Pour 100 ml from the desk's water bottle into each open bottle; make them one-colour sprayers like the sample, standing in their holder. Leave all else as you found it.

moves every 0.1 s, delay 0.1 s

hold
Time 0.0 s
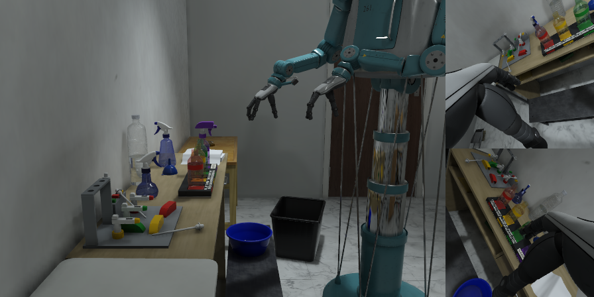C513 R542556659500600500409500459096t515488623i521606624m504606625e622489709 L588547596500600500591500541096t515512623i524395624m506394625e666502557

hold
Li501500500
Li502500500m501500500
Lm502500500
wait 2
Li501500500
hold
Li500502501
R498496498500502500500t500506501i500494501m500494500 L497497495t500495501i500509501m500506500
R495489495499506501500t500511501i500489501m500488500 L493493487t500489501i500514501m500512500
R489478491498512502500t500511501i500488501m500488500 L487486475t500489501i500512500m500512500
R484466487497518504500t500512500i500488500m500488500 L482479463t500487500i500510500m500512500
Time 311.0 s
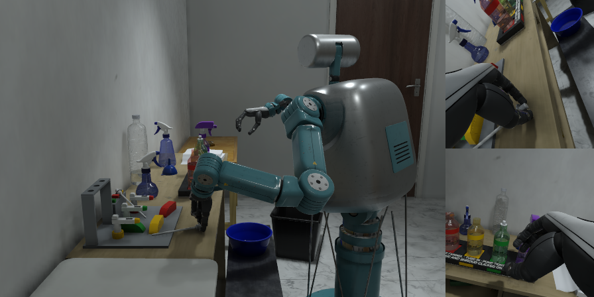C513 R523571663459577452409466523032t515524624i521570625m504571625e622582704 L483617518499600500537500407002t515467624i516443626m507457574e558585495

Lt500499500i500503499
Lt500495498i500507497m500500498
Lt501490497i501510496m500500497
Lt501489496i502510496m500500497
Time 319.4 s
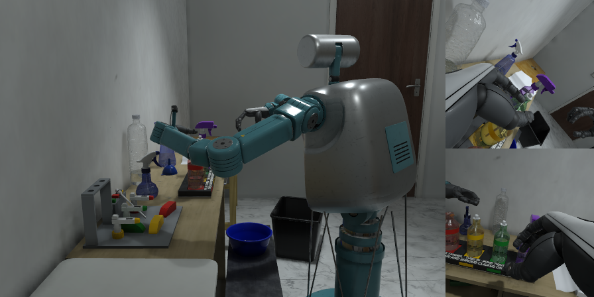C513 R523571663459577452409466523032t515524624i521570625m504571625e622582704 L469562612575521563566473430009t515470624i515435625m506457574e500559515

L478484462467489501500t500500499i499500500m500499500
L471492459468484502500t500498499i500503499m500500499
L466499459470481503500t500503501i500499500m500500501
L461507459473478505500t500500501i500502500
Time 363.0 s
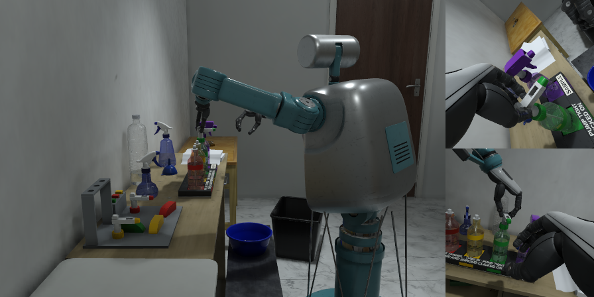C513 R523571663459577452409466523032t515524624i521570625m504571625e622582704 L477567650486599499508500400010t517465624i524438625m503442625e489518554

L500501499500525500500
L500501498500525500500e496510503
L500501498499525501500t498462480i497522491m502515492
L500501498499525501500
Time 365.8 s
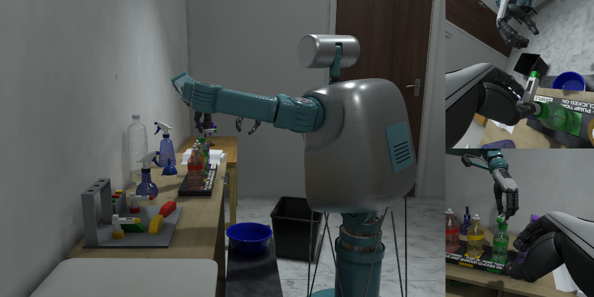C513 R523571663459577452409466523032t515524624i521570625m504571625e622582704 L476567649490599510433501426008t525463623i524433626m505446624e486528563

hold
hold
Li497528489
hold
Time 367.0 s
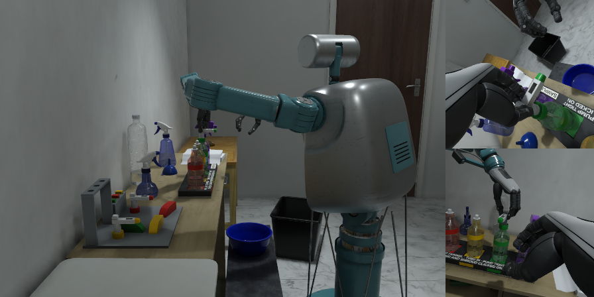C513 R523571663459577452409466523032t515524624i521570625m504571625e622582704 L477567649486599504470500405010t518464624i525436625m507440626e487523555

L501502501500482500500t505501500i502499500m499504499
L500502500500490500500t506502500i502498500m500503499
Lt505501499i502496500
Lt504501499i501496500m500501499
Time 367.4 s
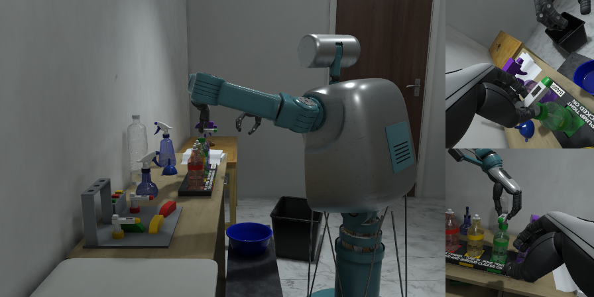C513 R523571663459577452409466523032t515524624i521570625m504571625e622582704 L477567649486599502486500401016t521468624i527435625m507440625e488521554

Lt502502499i501495500m500498499
Lt498509500i499492500m500489500
L500500500500499500500t495515500i498490500m499482500
Lt494511500i497494500m499486500
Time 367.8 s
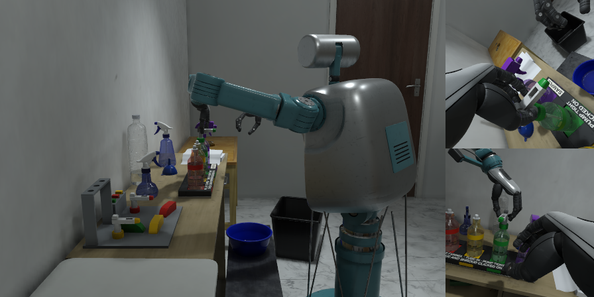C513 R523571663459577452409466523032t515524624i521570625m504571625e622582704 L477568649486599502487500401033t520476624i527426625m507431625e488521554

Lt496505500i497499500m499494500
hold
Lt499499500m500502500
hold
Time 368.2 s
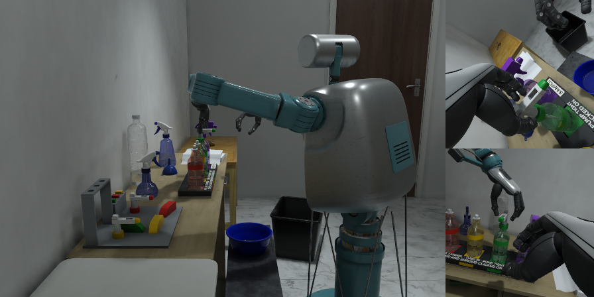C513 R523571663459577452409466523032t515524624i521570625m504571625e622582704 L477568649486599502487500401041t516481624i524425625m506425625e488521554

hold
hold
hold
hold
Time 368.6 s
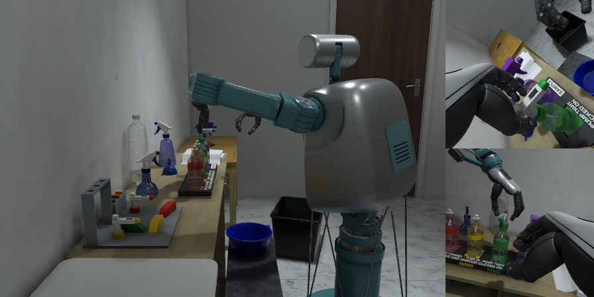C513 R523571663459577452409466523032t515524624i521570625m504571625e622582704 L477568649486599502487500401040t516481624i524425625m506426625e488520554

hold
hold
hold
hold
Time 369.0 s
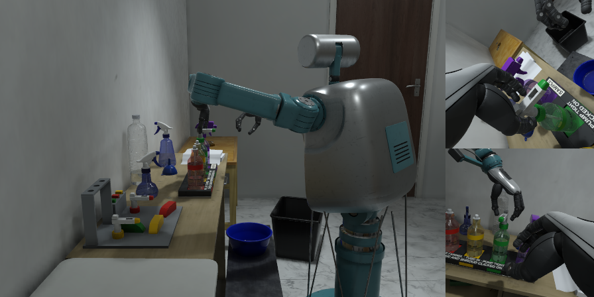C513 R523571663459577452409466523032t515524624i521570625m504571625e622582704 L477568649486599502487500401040t516481624i524425625m506426625e488520554

hold
hold
hold
hold
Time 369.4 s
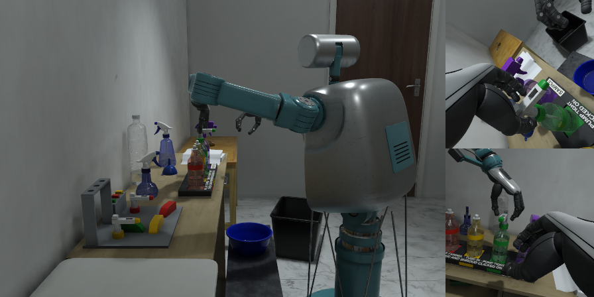C513 R523571663459577452409466523032t515524624i521570625m504571625e622582704 L477568649486599502487500401040t516481624i524425625m506426625e488521554

hold
hold
hold
hold
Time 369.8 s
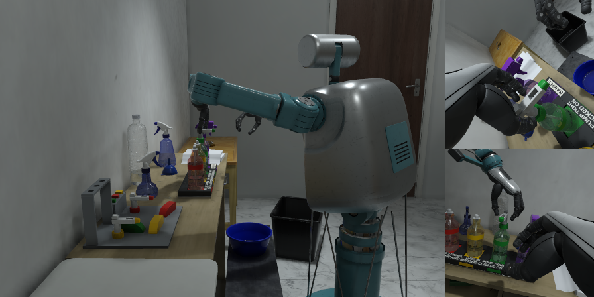C513 R523571663459577452409466523032t515524624i521570625m504571625e622582704 L477568649486599502487500401040t516481624i524425625m506426625e488521554

hold
hold
hold
hold
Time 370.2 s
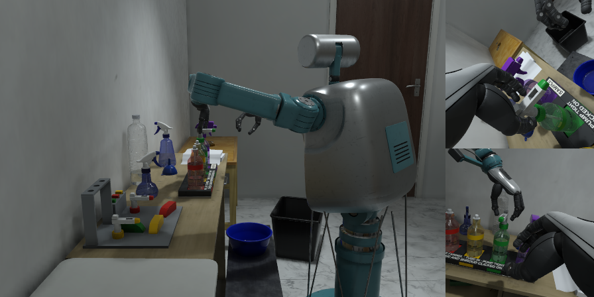C513 R523571663459577452409466523032t515524624i521570625m504571625e622582704 L477568649486599502487500401040t516481624i524425625m506426625e488521554

hold
hold
hold
hold
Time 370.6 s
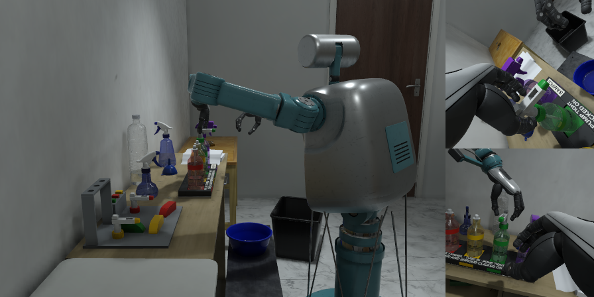C513 R523571663459577452409466523032t515524624i521570625m504571625e622582704 L477568649486599502487500401040t516481624i524425625m506426625e488521554

hold
hold
hold
hold
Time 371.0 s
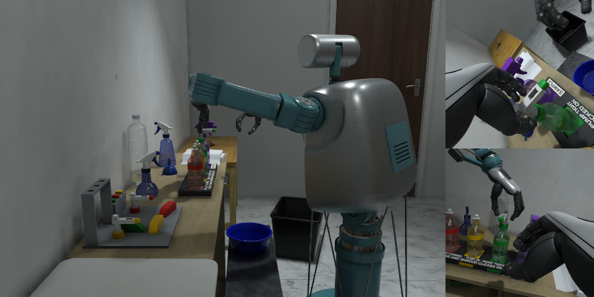C513 R523571663459577452409466523032t515524624i521570625m504571625e622582704 L477568649486599502487500401040t516481624i524425625m506426625e488521554

hold
hold
hold
hold
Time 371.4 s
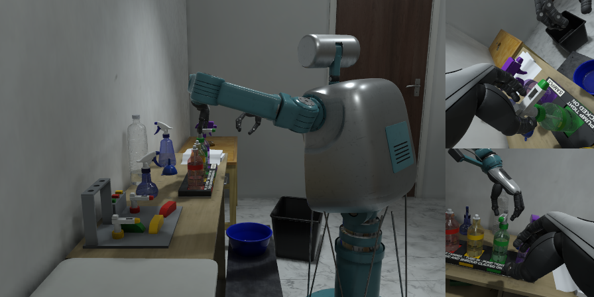C513 R523571663459577452409466523032t515524624i521570625m504571625e622582704 L477568649486599502487500401040t516481624i524425625m506426625e488521554

L500493500
L500484500
L500473500
L501469500
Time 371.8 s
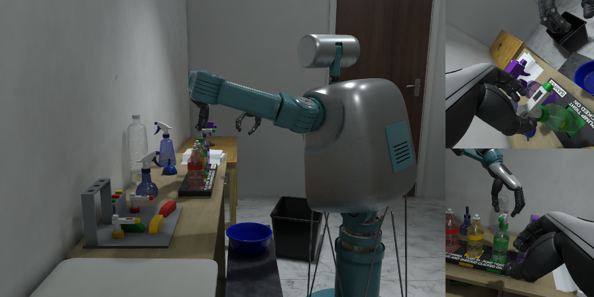C513 R523571663459577452409466523032t515524624i521570625m504571625e622582704 L477562649486599502487500401040t516481624i524425625m506426625e489519554

L501472500e504488503
L500480500e504489502
L499490500
L500497500
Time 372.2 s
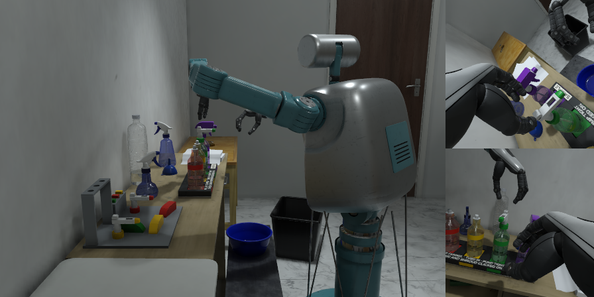C513 R523571663459577452409466523032t515524624i521570625m504571625e622582704 L477553649486599502487500401040t516481624i524425625m506426625e490515555

hold
hold
hold
hold
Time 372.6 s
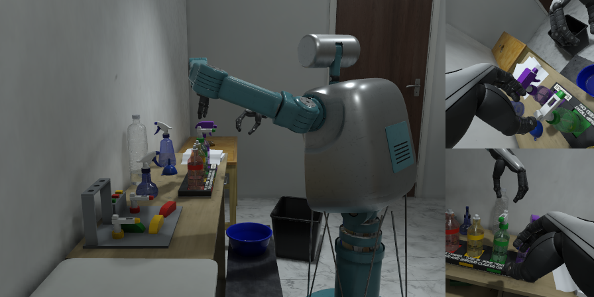C513 R523571663459577452409466523032t515524624i521570625m504571625e622582704 L477553649486599502487500401040t516481624i524425625m506426625e490515555

B499502500
B492509499
B481521498
B472531497
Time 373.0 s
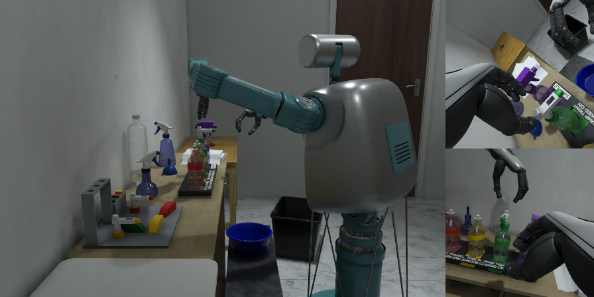C513 R523571658459577451409466524032t515524624i521570625m504571625e622582699 L477553645486599502487500401040t516481624i524425625m506426625e490515550

B468535496
B471533496
L500501501 B479524497
B490511499
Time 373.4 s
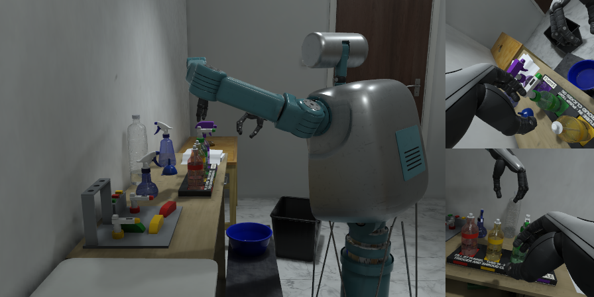C513 R523571640458577452409466524032t515524624i521570625m504571625e623582680 L477552627486599502486500401040t516481624i524425625m506426625e489515533

hold
hold
hold
hold
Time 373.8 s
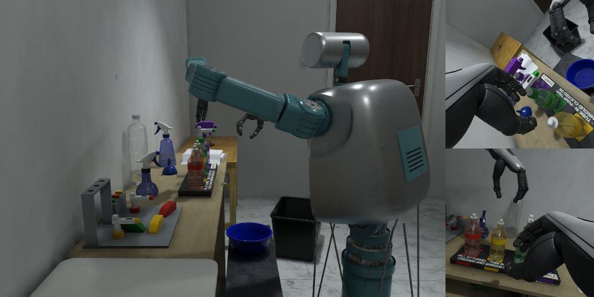C513 R523571640458577452409466524032t515524624i521570625m504571625e623582680 L477553627486599502486500401040t516481624i524425625m506426625e489515532

hold
hold
hold
hold
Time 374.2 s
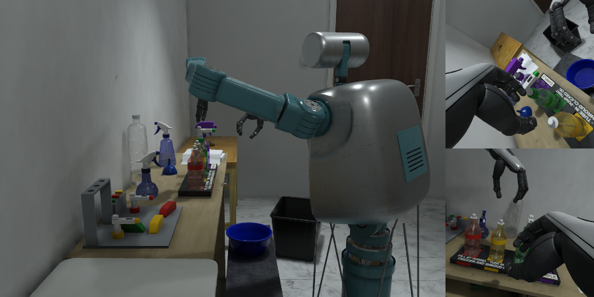C513 R523571640458577452409466524032t515524624i521570625m504571625e623582680 L477553627486599502486500401040t516481624i524425625m506426625e489515532

hold
hold
hold
hold
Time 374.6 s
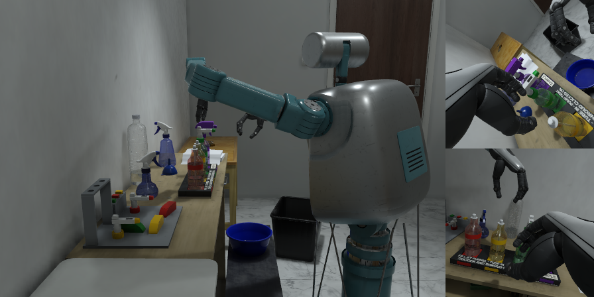C513 R523571640458577452409466524032t515524624i521570625m504571625e623582680 L477553627486599502486500401040t516481624i524425625m506426625e489515532

hold
hold
hold
hold
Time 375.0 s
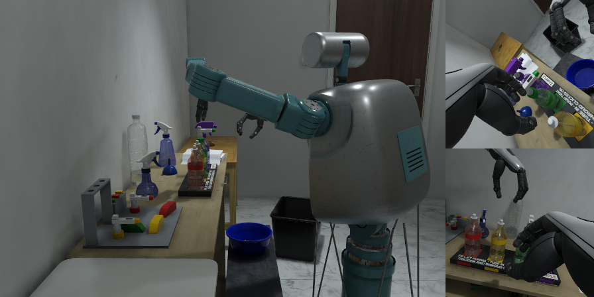C513 R523571640458577452409466524032t515524624i521570625m504571625e623582680 L477553627486599502486500401040t516481624i524425625m506426625e489515532

hold
hold
hold
hold
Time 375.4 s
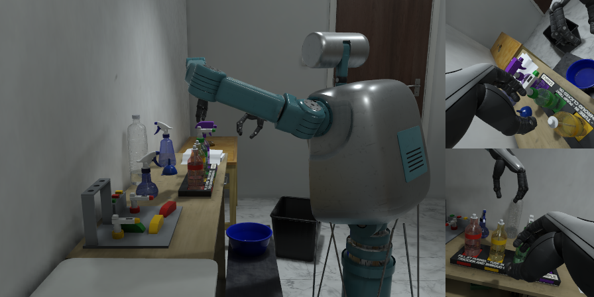C513 R523571640458577452409466524032t515524624i521570625m504571625e623582680 L477553627486599502486500401040t516481624i524425625m506426625e489515532

hold
hold
hold
hold
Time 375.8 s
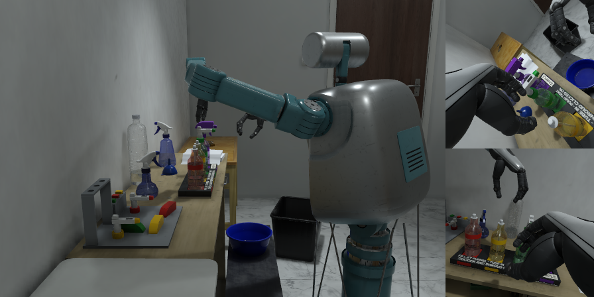C513 R523571640458577452409466524032t515524624i521570625m504571625e623582680 L477553627486599502486500401040t516481624i524425625m506426625e489515532

hold
hold
hold
hold
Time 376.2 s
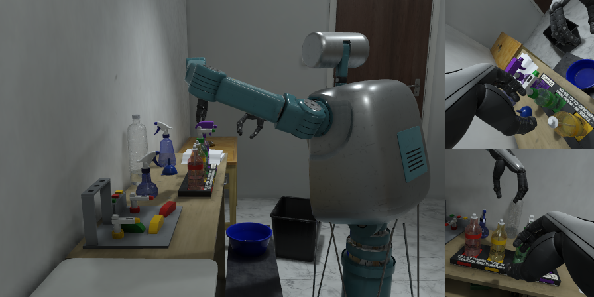C513 R523571640458577452409466524032t515524624i521570625m504571625e623582680 L477553627486599502486500401040t516481624i524425625m506426625e489515532

hold
hold
hold
hold
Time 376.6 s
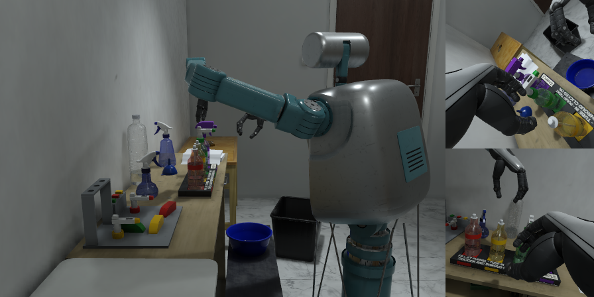C513 R523571640458577452409466524032t515524624i521570625m504571625e623582680 L477553627486599502486500401040t516481624i524425625m506426625e489515532

hold
hold
hold
hold
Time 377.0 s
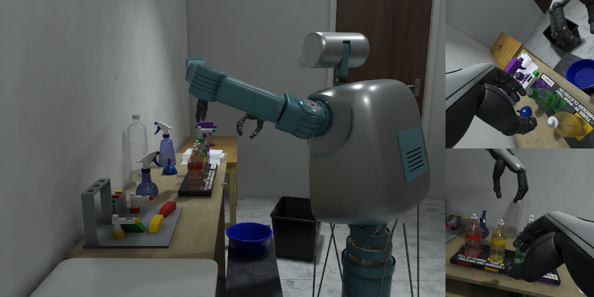C513 R523571640458577452409466524032t515524624i521570625m504571625e623582680 L477553627486599502486500401040t516481624i524425625m506426625e489515532

hold
hold
hold
hold
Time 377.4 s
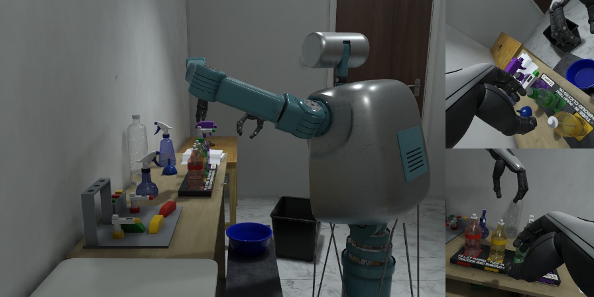C513 R523571640458577452409466524032t515524624i521570625m504571625e623582680 L477553627486599502486500401040t516481624i524425625m506426625e489515532

hold
hold
hold
hold
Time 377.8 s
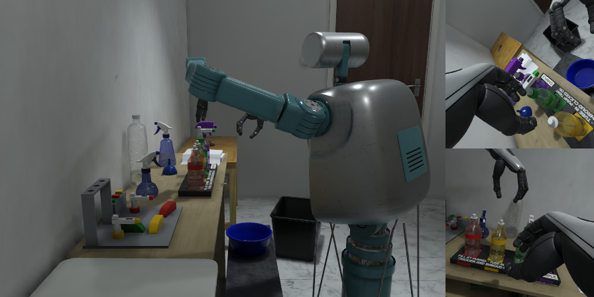C513 R523571640458577452409466524032t515524624i521570625m504571625e623582680 L477553627486599502486500401040t516481624i524425625m506426625e489515532

hold
R501500509 L496503490500501497500t499499500i500502500m500501500
R501500520 L490507478501502494500t499497500
R502500528 L482513462502502490500t500487498i499506499m500506499
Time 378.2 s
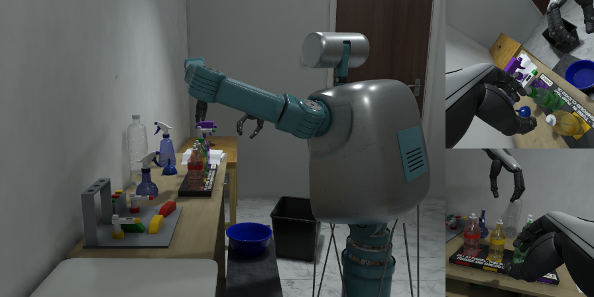C513 R523571644458577452409466524032t515524624i521570625m504571625e624581681 L475554623490599503485501401038t515480624i524427625m506427625e488517529

R502500531 L477517450503502487500t500499500i500501500m500501500
R502500533 L474520442504501486500t501491498i499506499m500505499e501527455
R502500533500499501500 L473520439504500487500t500505502i500498501m500498501e505524454
R503500529 L473521439504498489500t500505501e510524458
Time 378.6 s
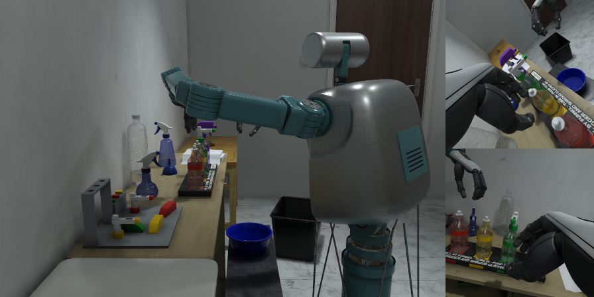C513 R524571657458577452409465524032t515524624i521570625m504571625e629579684 L467562600508599509484510402027t516473623i523431625m506430624e489528510

R502500523 L473521439504497491500e511523462
R501499513 L473521438504496493500t500503500e514519464
L474521438504495496500
L475521439503494499500
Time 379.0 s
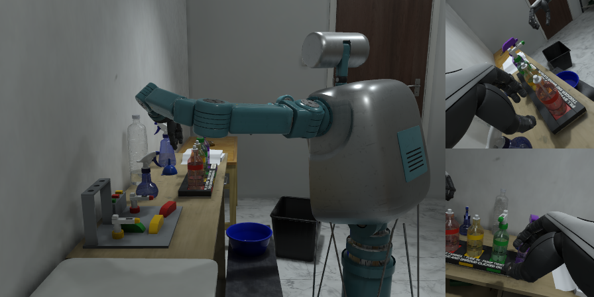C513 R524571663458577452409465524032t515524624i521570625m504571625e630578684 L457570574517597517491519402036t515479624i523428626m506428625e495537495

L476520439501493501500
L476520440500493504500
L476520440499494506500
L476521440497495509500
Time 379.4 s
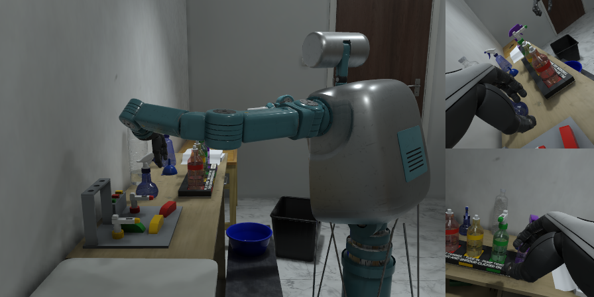C513 R524571663458577452409465524032t515524624i521570625m504571625e630578684 L447579548511597520500520402036t515479624i523428626m506428625e502542485

L477520440495495511500
L477520440494497513500e512507488
L477520441493499515500e509507491
L478520444491501516500e507505494
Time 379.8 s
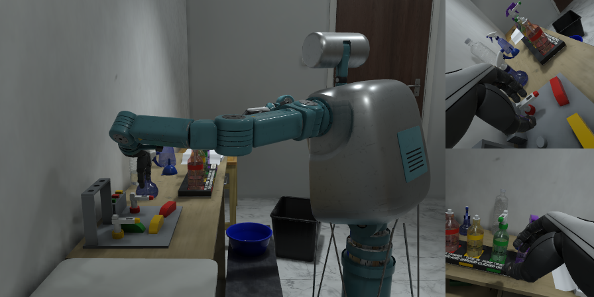C513 R524571663458577452409465524032t515524624i521570625m504571625e630578685 L438588522492599512501512401036t515479624i523428626m506428625e507544479

L480518448491502515500e506503496
L485514459492502512500
L490510473494502509500
L495505487
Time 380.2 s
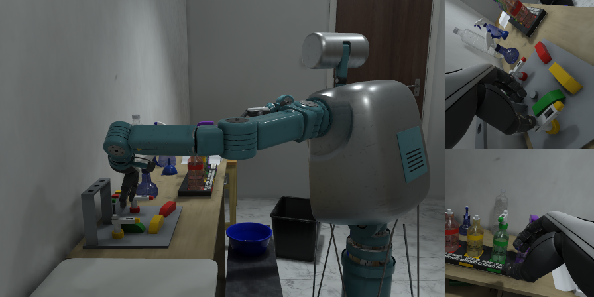C513 R524571663458577452409465524032t515524624i521570625m504571625e630578685 L431593504475597502497501400036t515479624i523428626m506428625e508545478

hold
hold
hold
hold
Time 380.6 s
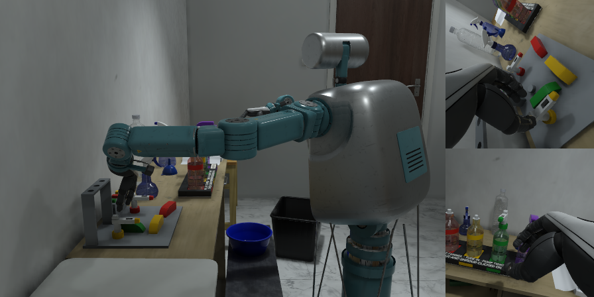C513 R524571663458577452409465524032t515524624i521570625m504571625e630578685 L430594503474597501497500400036t515479624i523428626m506428625e508545478

hold
hold
hold
hold
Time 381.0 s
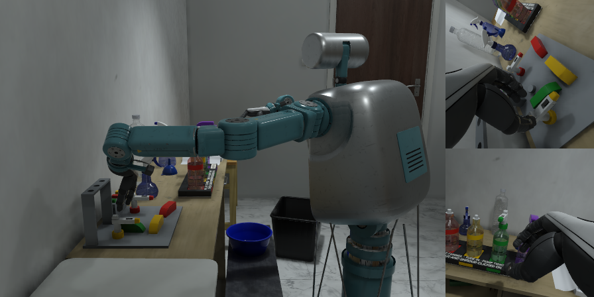C513 R524571663458577452409465524032t515524624i521570625m504571625e630578685 L430594503474597501497500400036t515479624i523428626m506428625e508545478

hold
hold
hold
hold
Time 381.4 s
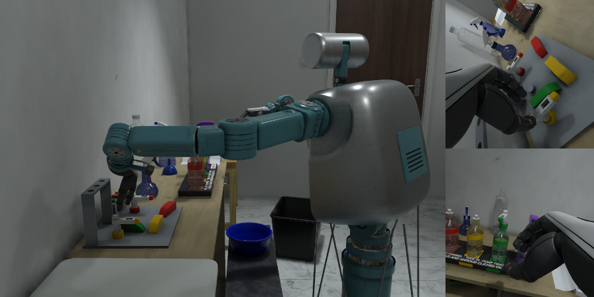C513 R524571663458577452409465524032t515524624i521570625m504571625e630578685 L431594503474597501497500400036t515479624i523428626m506428625e508545478

hold
hold
hold
hold
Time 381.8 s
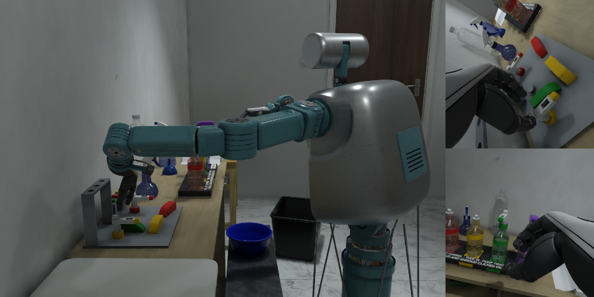C513 R524571663458577452409465524032t515524624i521570625m504571625e630578685 L431594503474597501497500400036t515479624i523428626m506428625e508545478

hold
hold
hold
hold
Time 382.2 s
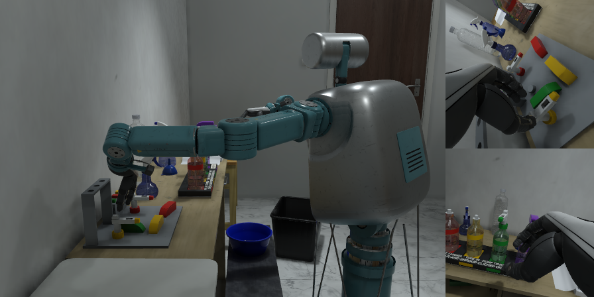C513 R524571663458577452409465524032t515524624i521570625m504571625e630578685 L431594503474597501497500400036t515479624i523428626m506428625e508545478

hold
hold
hold
hold
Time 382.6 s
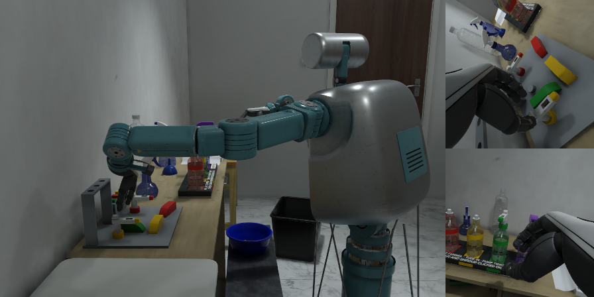C513 R524571663458577452409465524032t515524624i521570625m504571625e630578685 L431594503474597501497500400036t515479624i523428626m506428625e508545478

hold
hold
hold
hold
